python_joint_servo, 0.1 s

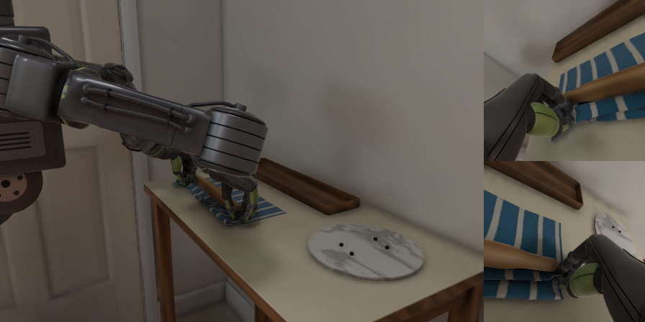R joints 72 35 -96 117 33 -93 108, 449 -124 20, 0 1 -100, 93 -38 0, 0, tips 15 39 125, 21 52 126, 4 53 125, -13 54 122, -27 56 109. L joints 79 37 -116 126 -162 97 -57, 433 159 21, 23 8 -97, -91 -34 -24, 2, tips 15 -38 124, 21 -56 125, 4 -54 125, -12 -54 122, -28 -53 110. Torso joints 354. Base. Camera 44 -886 396, 46 84 -28, 88 -48 0
right.servo_j([1.251, 0.613, -1.683, 2.039, 0.583, -1.621, 1.887])
right.gripper.move(0.000)
right.move_thumb(0.015, 0.039, 0.125)
right.move_index(0.021, 0.052, 0.126)
right.move_middle(0.004, 0.053, 0.125)
right.move_ring(-0.013, 0.054, 0.122)
right.move_little(-0.027, 0.056, 0.109)
left.servo_j([1.387, 0.638, -2.026, 2.202, -2.821, 1.687, -1.000])
left.gripper.move(0.002)
left.move_thumb(0.015, -0.038, 0.124)
left.move_index(0.021, -0.056, 0.125)
left.move_middle(0.004, -0.054, 0.125)
left.move_ring(-0.012, -0.054, 0.122)
left.move_little(-0.028, -0.053, 0.110)
torso.move(0.354)
base.move(0.000, 0.000, 0.000)

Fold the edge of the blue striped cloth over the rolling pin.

right.servo_j([1.251, 0.614, -1.682, 2.035, 0.584, -1.617, 1.883])
right.move_thumb(0.015, 0.045, 0.125)
right.move_index(0.021, 0.047, 0.124)
right.move_middle(0.004, 0.049, 0.126)
right.move_ring(-0.013, 0.049, 0.122)
right.move_little(-0.027, 0.051, 0.109)
left.servo_j([1.390, 0.644, -2.026, 2.196, -2.820, 1.676, -1.005])
left.gripper.move(0.000)
left.move_thumb(0.015, -0.043, 0.124)
left.move_index(0.021, -0.051, 0.125)
left.move_middle(0.004, -0.049, 0.125)
left.move_ring(-0.012, -0.048, 0.122)
left.move_little(-0.028, -0.049, 0.110)
